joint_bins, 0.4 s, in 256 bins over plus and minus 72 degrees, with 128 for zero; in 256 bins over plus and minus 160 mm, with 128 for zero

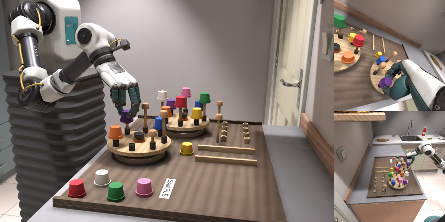R joints 30 28 104 18 -95 23, 536 -397 110, 3 4 -100, 94 -35 1, 23, tips 15 25 124, 24 64 126, 7 64 125, -10 42 58, -22 41 52. Torso joints 365. Base. Camera 957 -1166 350, -35 90 -26, 93 37 0

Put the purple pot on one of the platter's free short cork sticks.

126 128 127 127 131 128 23 128 128 128 128 128 128 128 128 128 128 128 128 128 128 128 128 128 128 128
